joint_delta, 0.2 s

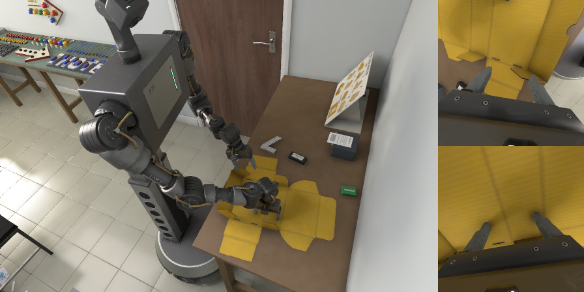R joints 23 -6 -25 55 -20 -78 -43, 499 -66 795, 0 0 -100, 100 -4 0, 92. L joints -3 15 -44 114 14 -84 -60, 365 109 893, 32 -9 -94, -95 2 -33, 79. Torso joints 943. Base. Camera 618 -680 1944, -29 62 -73, 95 30 -13

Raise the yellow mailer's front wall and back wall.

R499505483476511531500500 L533550369509484489649491 B500500500
